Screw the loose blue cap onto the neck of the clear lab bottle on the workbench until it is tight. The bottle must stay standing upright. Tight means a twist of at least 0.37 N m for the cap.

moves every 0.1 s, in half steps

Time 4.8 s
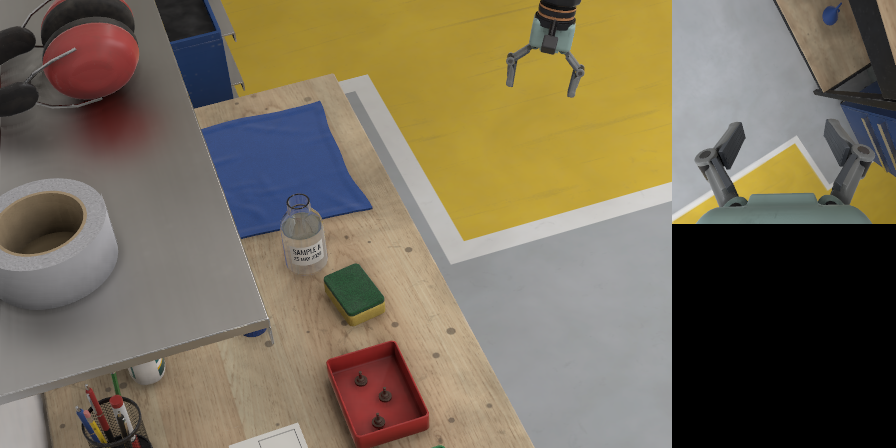C544 R571813647481596478403486522096e571782731

hold
B503501500
B510503500
B521505500
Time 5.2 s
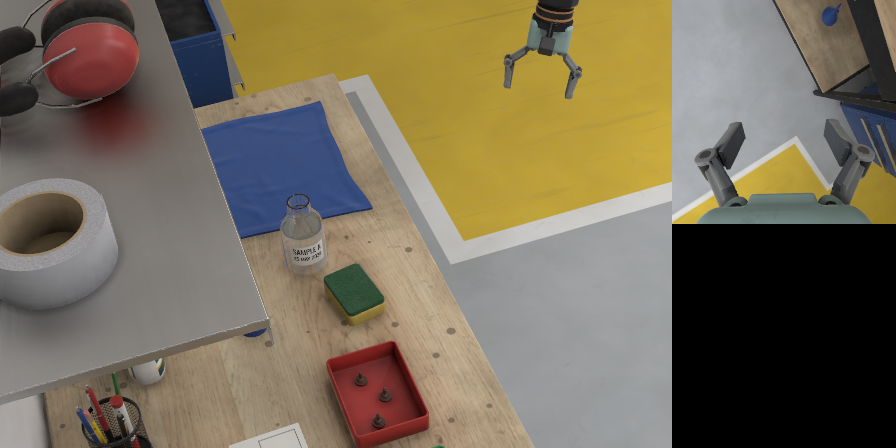C544 R569813645481596478403486522096e569782730

B531507500
B540510500
B548512500
B554514500
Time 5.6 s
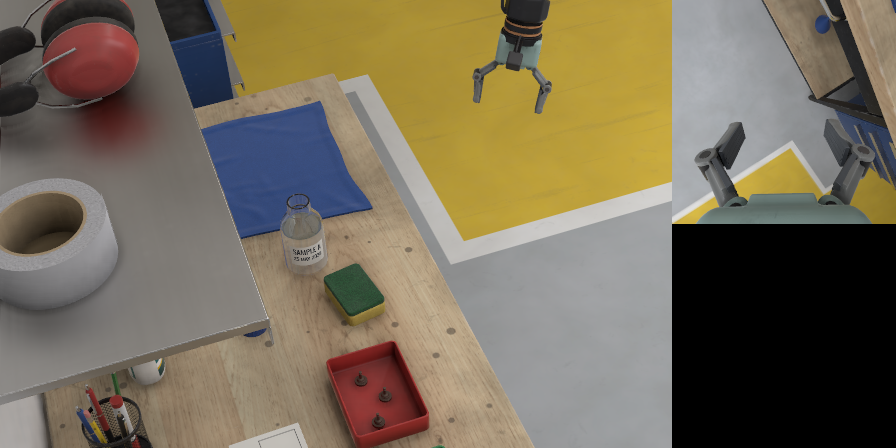C544 R553813636481596478403486522096e555782721

B560515500
B564516501
B566516501
B566516500
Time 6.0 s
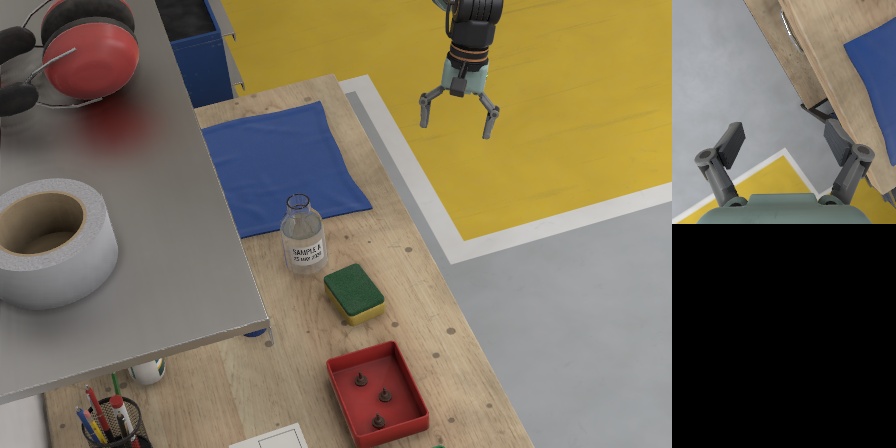C544 R529813620481596478403486521096e531782706

B564516500
B560515500
B555514500
B549512500
